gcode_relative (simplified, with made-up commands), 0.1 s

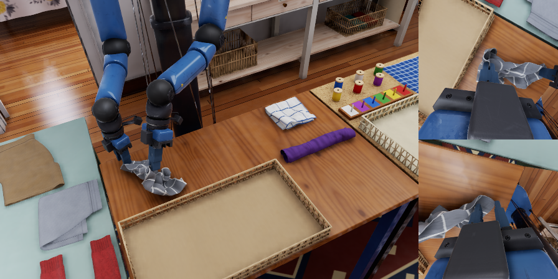R 411 -251 35, 0 0 -100, -81 -59 0, 30. L 557 -132 133, 39 -26 -88, -81 -56 -20, 2. Base. Camera 1243 -28 872, -71 7 -70, 17 98 -7

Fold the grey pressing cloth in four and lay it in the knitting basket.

T1 G91 G1 X1.2 Y-0.2 Z-3.1 A0.0 B0.0 C-0.8 S29.6
T2 G91 G1 X0.0 Y0.0 Z0.0 A0.0 B0.0 C0.0 S1.0
